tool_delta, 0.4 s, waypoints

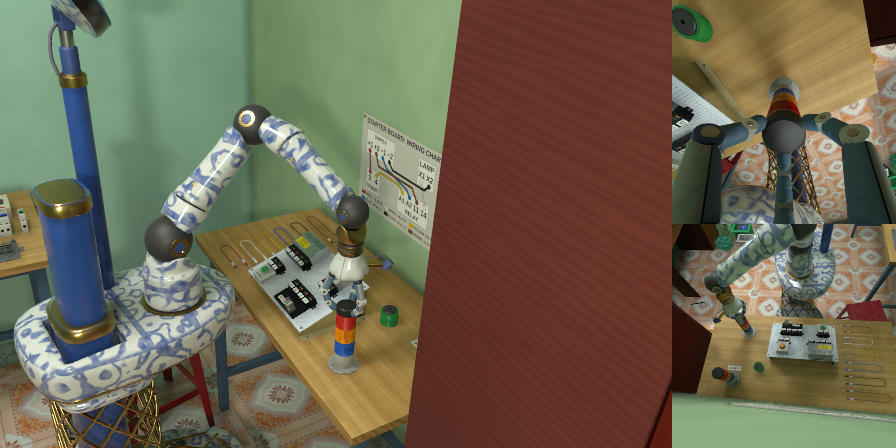R 64 899 1264, 0 100 0, -45 0 -89, 45, tips 0 -30 146, 27 15 146, -26 15 146. Base. Camera 1862, 2 47 88, 100 -4 0

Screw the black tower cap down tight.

R500500499500501544485t500510497i485495494m514491494 B500500500
